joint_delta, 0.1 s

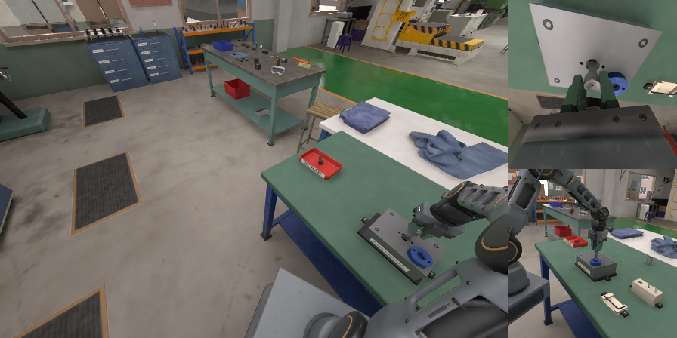R joints 22 22 104 1 53 -16, 471 -167 136, 0 1 -100, -13 -99 -1, 25. Torso joints 507. Base. Camera 10 204 684, 60 32 -73, 47 -88 0

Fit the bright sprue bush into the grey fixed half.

R499506505500489501476 B500500500
